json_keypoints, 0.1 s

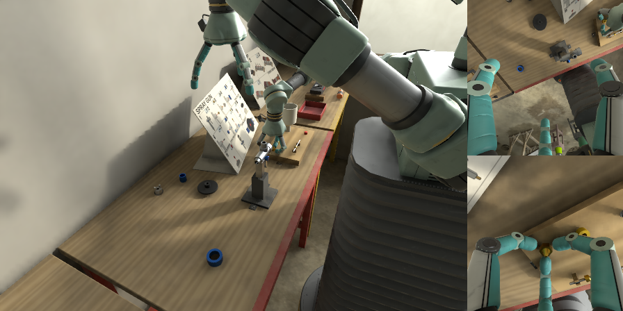R 490 -206 25, 0 0 -100, -89 -46 0, 28, tips 0 -22 132, 18 10 132, -19 12 132. L 517 125 432, 0 0 -100, 0 -100 0, 142, tips 0 82 147, 71 -41 147, -71 -41 147. Base. Camera 243 695 644, 36 -74 -57, -92 -40 -6
{"right": {"points": [489.4, -205.8, 145.1, 511.0, -195.1, 25.2, 468.7, -217.2, 25.1], "thumb": [0.0, -22.2, 132.4], "index": [18.5, 10.2, 132.1], "middle": [-19.0, 11.7, 132.2]}, "left": {"points": [517.4, 125.3, 552.0, 517.3, 44.3, 431.9, 517.2, 206.4, 432.0], "thumb": [0.0, 82.0, 146.6], "index": [71.1, -41.1, 146.5], "middle": [-71.1, -41.0, 146.5]}, "base": [0.0, 0.0, 0.000]}

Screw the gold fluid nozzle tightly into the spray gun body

{"right": {"points": [489.0, -207.0, 143.1, 510.9, -195.8, 23.0, 467.1, -218.6, 23.1], "thumb": [0.0, -21.9, 132.7], "index": [19.7, 11.1, 132.9], "middle": [-20.0, 10.7, 132.2]}, "left": {"points": [517.6, 124.8, 551.9, 517.5, 43.9, 431.8, 517.4, 206.0, 432.0]}}
